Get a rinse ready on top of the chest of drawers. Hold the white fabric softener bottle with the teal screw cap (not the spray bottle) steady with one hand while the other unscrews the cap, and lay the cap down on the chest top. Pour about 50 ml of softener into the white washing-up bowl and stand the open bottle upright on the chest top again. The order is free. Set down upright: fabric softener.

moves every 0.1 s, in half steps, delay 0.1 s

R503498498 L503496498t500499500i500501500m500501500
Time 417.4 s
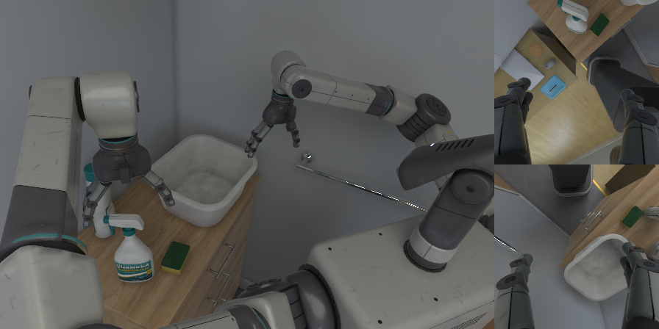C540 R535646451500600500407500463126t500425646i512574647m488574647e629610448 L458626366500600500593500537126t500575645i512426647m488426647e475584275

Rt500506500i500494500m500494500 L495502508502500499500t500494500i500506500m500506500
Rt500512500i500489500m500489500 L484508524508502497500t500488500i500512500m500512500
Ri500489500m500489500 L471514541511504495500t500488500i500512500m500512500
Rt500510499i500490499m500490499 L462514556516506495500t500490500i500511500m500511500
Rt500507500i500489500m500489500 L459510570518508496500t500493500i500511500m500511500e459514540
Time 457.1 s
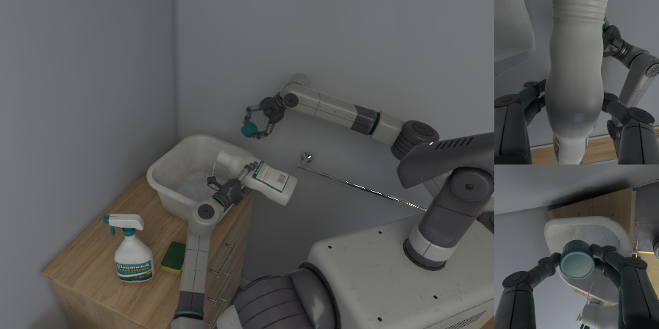C540 R523674516447583516569554451039t500471645i512525646m488529646e635633453 L523682463557494582513402484059t500533644i512457647m488457646e490713325

hold
hold
hold
hold
hold
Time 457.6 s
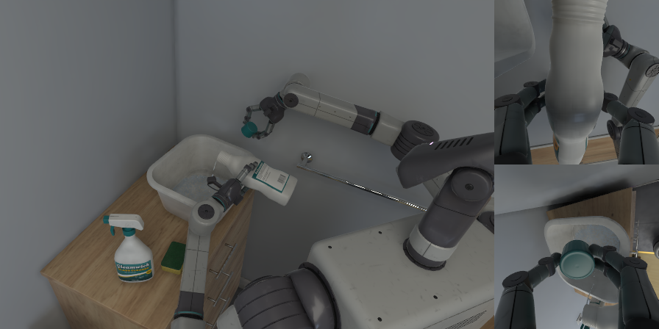C540 R523674516447583516569554451039t500471645i512525646m488529646e635633453 L523682463557494582513402484059t500533644i512457647m488457646e490713325

hold
hold
L501486497504500510500
L501480497506500522500
L497476499510500531500
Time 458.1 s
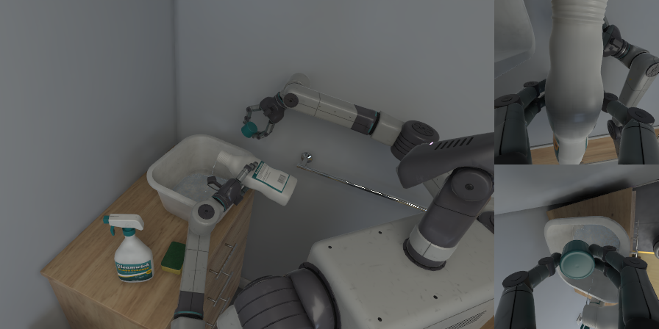C540 R523674516447583516569554451039t500471645i512525646m488529646e635633453 L523682463557494582513402484059t500533644i512457647m488457646e489712325

L496478500511500533500
L491476501512500535500
L490476499510500536500
L485470498510500536500
L482458494511500533500
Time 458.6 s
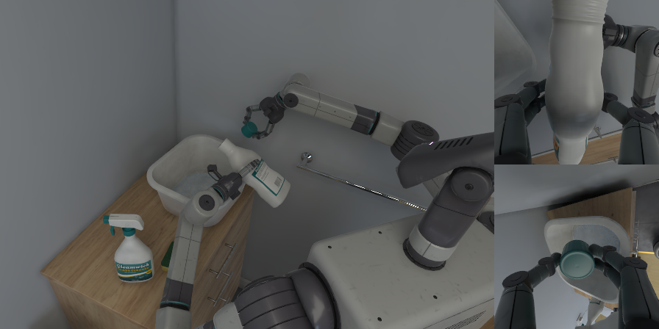C540 R523674516447583516569554451039t500471645i512525646m488529646e635633453 L521678463557505582545415473059t500533644i512457647m488457646e480707327

L481430481508500521500
L482404467504500510500
L479388459500498504500e450456503
L475388459501496506500
L456400466502496511500
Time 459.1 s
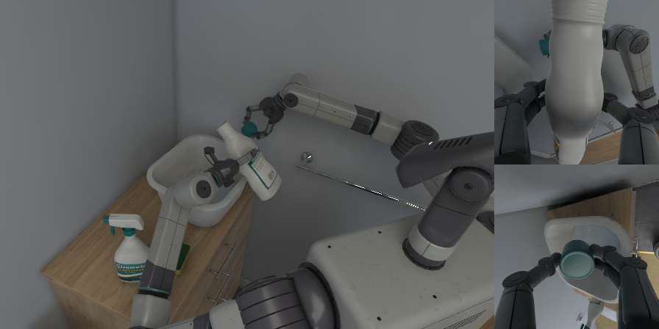C540 R523674516447583516569554451039t500471645i512525646m488529646e635633453 L516660458555511583561427469059t500533644i512457647m488457646e467697328

L432416474503494517500
L410446483505492523500
L397472486503492524500
L393494486503492524500
L392504485504492521500
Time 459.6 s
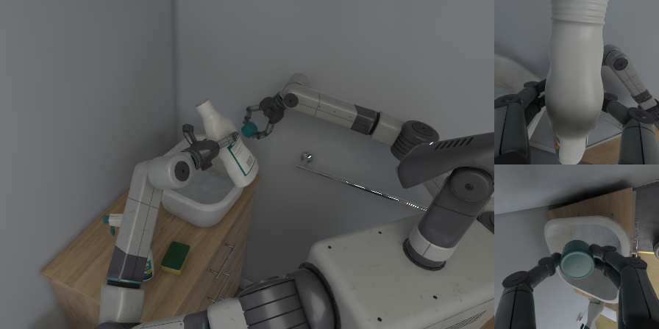C540 R523674516447583516569554451039t500471645i512525646m488529646e635633453 L496644453548517586574440471059t500533644i512457647m488457646e456685324

L395514483504492521500
L397518482503492520500
L400524480504492518500e507508477
L401528477504492518500
L399532473502494518500
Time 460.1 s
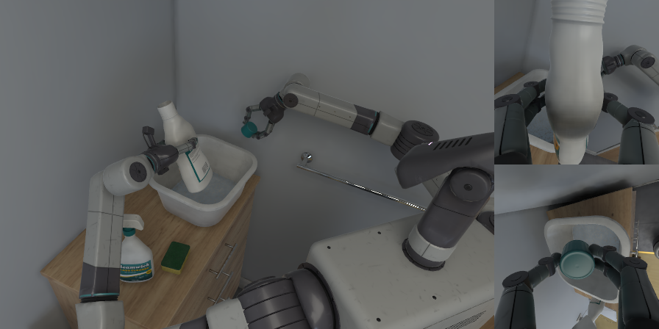C540 R523674515447583516569554451039t500471645i512525646m488529646e635633453 L468649449538523590586456474059t500533645i512457647m488457646e455683316

L402532471502494518500
R505496497 L403536469503494517500
L409538467503494517500
L409540467503492517500
L411544466503494517500
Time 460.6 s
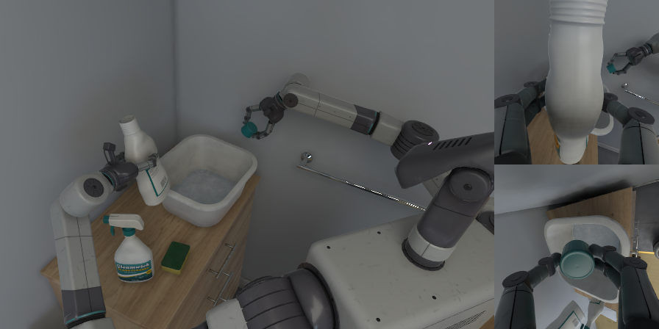C540 R523674515447583516569554451039t500471645i512525646m488529646e635633453 L441660442529525592593472478059t500533645i512457647m488457646e458686310

L412550465501494516500
L417550465502494515500
L423556463503494517500
L427566463503494517500
L437574466502494515500
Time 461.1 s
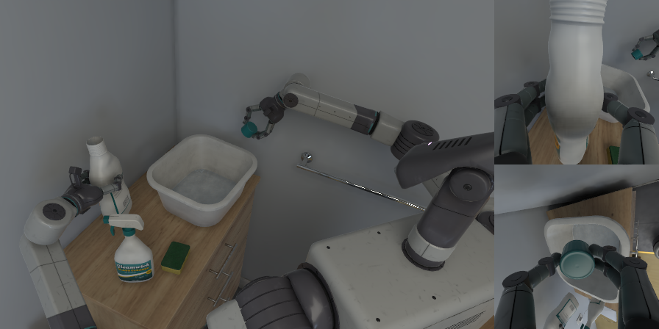C540 R523674515447583516569554451039t500471645i512525646m488529646e635633453 L418675434521527594598487482059t500533645i512457647m488457646e461689308

L450582472501494513500
L467586481500496512500
L482584486501496509500
L493574493501498506500
L501560497e525526522
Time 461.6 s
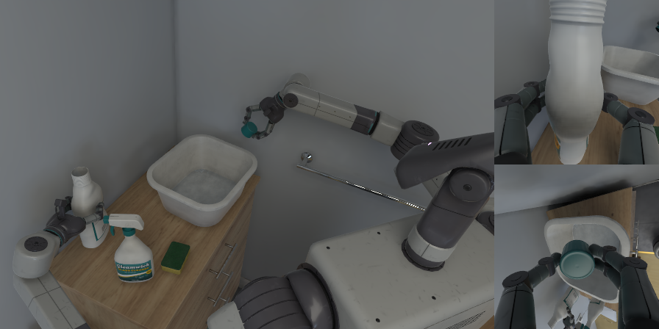C540 R523674515447583516569554451039t500471645i512525646m488529646e635633453 L405698428514527595599498486059t500533645i512457647m488457646e466695309

L503538498e526528534
L505526497e528528537
L503510498
Rm500475491
hold
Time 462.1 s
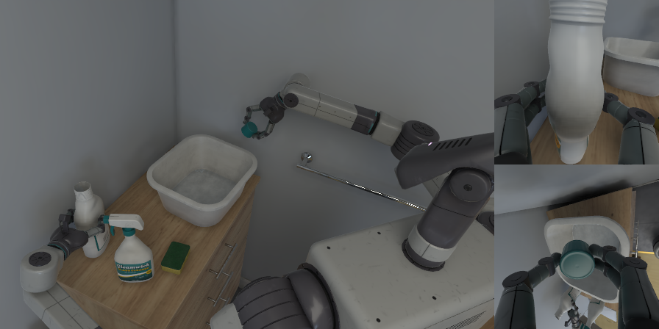C540 R523674515447583516569554451039t500471645i512525646m488529646e635633453 L404708428513526596599499487059t500534644i512458647m488458646e472701315

hold
Rt500525492i500484495m500477492 L504506500499500503500t500478494i500520497m500521497
Rt500519495i500489497m500482494 Lt500492499i500507500m500507500
Rt500514497i500492499m500485496 Lt500501500i500499500m500499500
Rt500512498i500494499m500488497 Lt500501500i500499500m500499500
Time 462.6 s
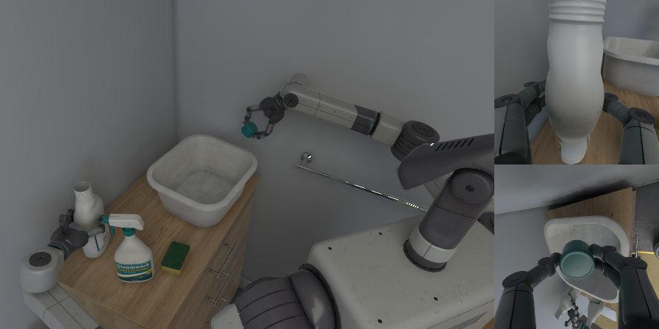C540 R523674515447583516569554451039t500470645i512525646m488529646e635633453 L404709428513526596599500487060t500534645i512457647m488457646e472701315

Rt500510498i500496499m500490497 Lt500501500i500498500m500498500
Rt500509498i500497499m500491498 Lt500502500i500498500m500498500
Rt500508498i500498499m500492498 Lt500507500i500495500m500494500
Rt500507499m500493499 Lt500518500i500490500m500490500
Rt500506499i500498500 Lt500518500i500488500m500488500
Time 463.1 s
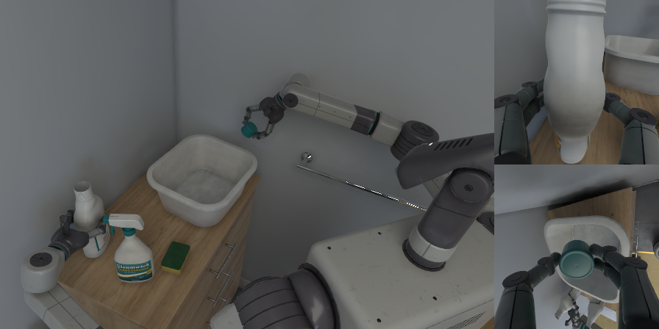C540 R523674515447583516569554451041t500469646i512526646m488529646e635633453 L404710428513527595599500487067t500538645i512454647m488454646e472701315

Rm500493499 Lt500512500i500493500m500493500
Ri500499500 Li500498500m500498500
Li500502500m500502500
R501498494m500493499 L502494496
R496504482498502501500 L502490485
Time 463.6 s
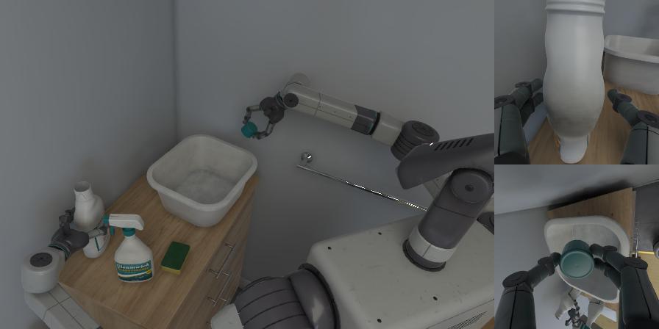C540 R523674515447583516569554451042t500469646i512527647m488530646e635633453 L404710428513527595599500487093t500554645i512444647m488444647e472701315

R489512467497502502500t500505499 L499482468
R485518453497502502500 L496476451
R485520441494504501500 L494470438
R485522430492506503500 L495464423
R486520424490506504500 L495460416500500500500
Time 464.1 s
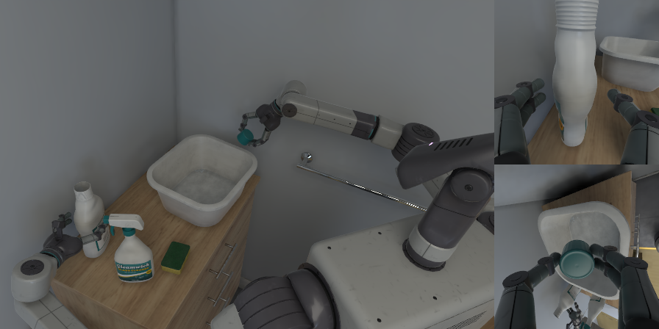C540 R519678506446583515567553448042t500469646i512527647m488530646e637635453 L403706419513527595599500487092t500555645i512446647m488446647e472701308

R485522415488508503500e512508500 L493464417495498496500
R484522406485510502500 L493470424489496490500
R483522397483510503500 L493478436486494490500
R482522396482510504500 L497484453489496493500
R481522394482510504500 L499490472493498497500
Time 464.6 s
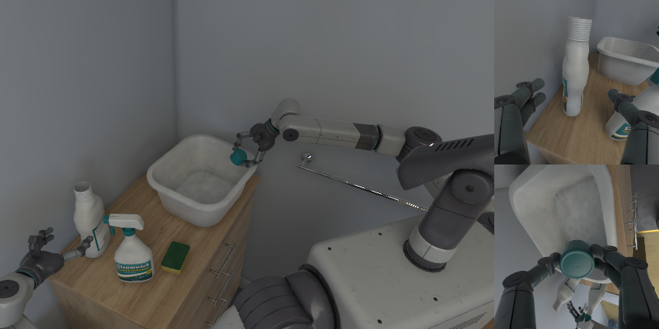C540 R514684484445583510561548437042t500469646i512527647m488530646e640638453 L401699399511532594599494490092t500555645i512446647m488446647e472697294

R479522391480512503500
R476520390480512503500e482514497
R476522393480510503500e479514497
R473522392482510504500
R470524391480510503500
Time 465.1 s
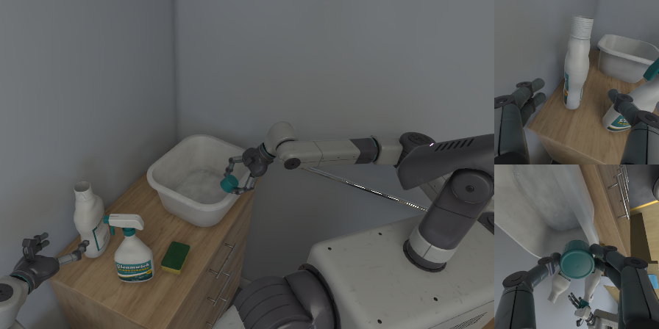C540 R508691456443582502553538424042t500469646i512527647m488530646e638643453 L400698396511535593599493491092t500555645i512446647m488446647e472695292

R469524397482510502500
R466526396482510502500
R465528397483510503500
R464528400485510502500
R462534404485510502500
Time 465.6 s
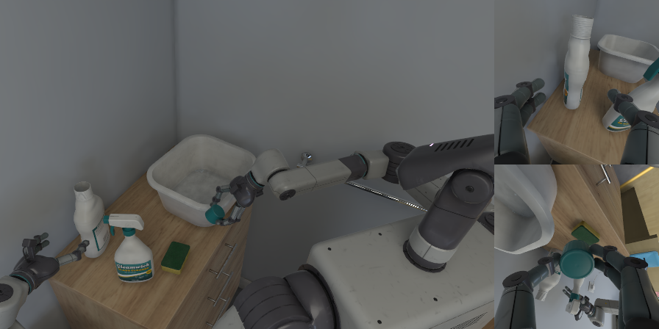C540 R499697431442581495545527415042t500469646i512527647m488530646e628651450 L400698396511535593599493491092t500555645i512446647m488446647e472695292

R459538403484510501500
R457542409484510501500
R455548408485508502500
R454556415485508502500
R457556428487508501500
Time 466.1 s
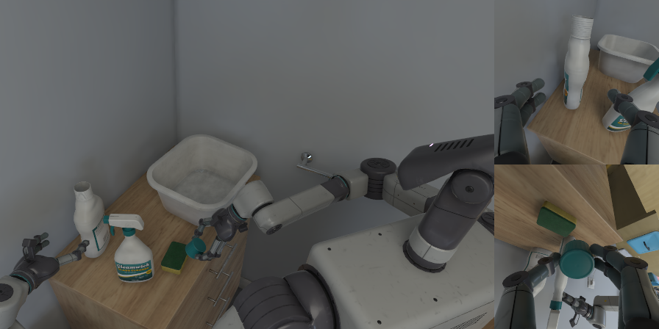C540 R486709405440579488536514408042t500469646i512527647m488530646e613662442 L400698396511535593599493491092t500555645i512446647m488446647e472695292

R462560443488508500500
R465564458491506501500
R471564473494504501500
R477562481496502500500
R480554491
